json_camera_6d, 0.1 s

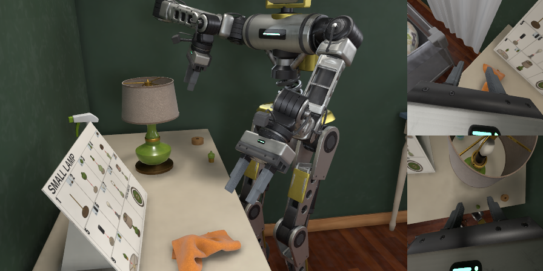R -50 -182 1185, -31 82 48, -22 -55 80, 54. L 76 114 690, -51 85 -14, -62 -26 74, 50. Base. Camera 570, -2 -94 -34
{"right": {"position": [-0.050, -0.182, 1.185], "rotation": [-0.923, -0.143, -0.357, -0.225, -0.554, 0.802], "gripper": 0.054}, "left": {"position": [0.076, 0.114, 0.690], "rotation": [-0.587, -0.469, -0.660, -0.625, -0.256, 0.738], "gripper": 0.050}, "base": [0.000, 0.000, 0.000]}

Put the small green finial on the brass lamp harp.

{"right": {"position": [-0.024, -0.141, 1.215], "rotation": [-0.924, -0.022, -0.382, -0.308, -0.549, 0.777], "gripper": 0.054}, "left": {"position": [0.076, 0.113, 0.691], "rotation": [-0.587, -0.469, -0.660, -0.624, -0.256, 0.738], "gripper": 0.050}, "base": [0.000, 0.000, 0.000]}
